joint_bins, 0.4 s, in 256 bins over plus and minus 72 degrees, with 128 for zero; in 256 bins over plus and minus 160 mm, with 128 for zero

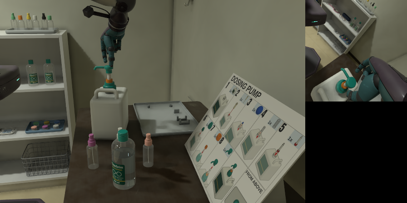R joints 36 41 42 79 8 83 -110, 513 13 279, -3 -1 -100, -36 93 0, 35, tips 15 12 124, 15 81 126, 7 43 69, -10 42 60, -21 39 55. Torso joints 674. Base. Camera 597 -959 475, 7 94 -34, 100 -8 1

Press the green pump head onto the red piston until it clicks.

127 126 123 126 135 133 154 91 128 129 128 128 128 128 128 128 129 128 127 131 128 128 129 128 128 128 128
